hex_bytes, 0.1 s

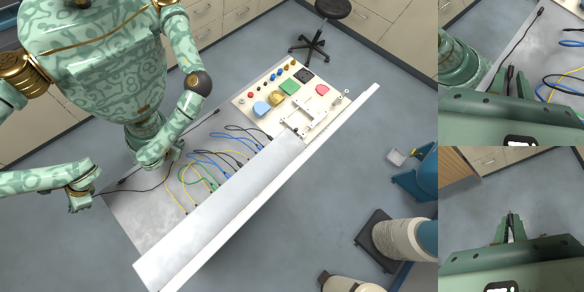R -470 766 112, -49 79 -36, -57 1 82, 12. L -139 824 392, 32 72 62, 89 -1 -46, 25. Base. Camera 855, 4 91 42, 100 -4 0

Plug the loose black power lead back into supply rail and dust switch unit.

800800800800800800FFF7ED7F483B80480A7ECC56800800800
